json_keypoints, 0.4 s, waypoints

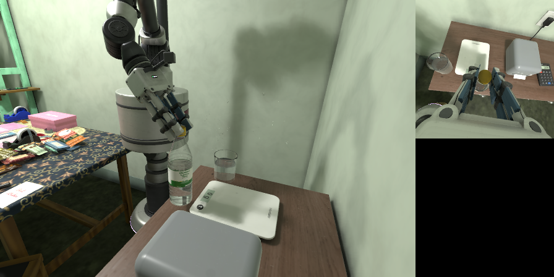R 380 -415 231, 64 -5 -77, -8 -100 0, 29. Camera 629 -830 392, -35 86 -37, 92 38 3
{"arm": {"points": [303.0, -408.2, 323.4, 381.8, -390.0, 231.4, 377.7, -439.3, 231.3]}}

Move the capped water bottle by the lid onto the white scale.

{"arm": {"points": [359.1, -400.8, 355.2, 436.6, -390.1, 263.7, 436.6, -410.1, 263.6]}}
